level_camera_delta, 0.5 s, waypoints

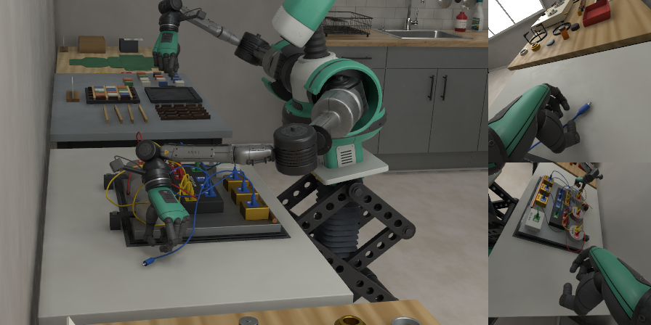R -205 417 2307, 9 98 18, -12 19 -97, 11, tips 17 28 106, 17 66 108, 7 43 74, -10 40 66, -22 39 59. L -165 659 1498, -16 98 -14, -68 -1 73, 11, tips 17 -29 106, 18 -65 108, 6 -43 74, -10 -40 66, -22 -39 60. Base. Camera 680, 1 29 96, 100 -4 0

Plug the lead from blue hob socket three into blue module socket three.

R500500500500500500499t500500500i500501500m500500499r500500500l500500500 L488511477501469501501t499501500i500500500m500500500r500500500l500500500 B500500500
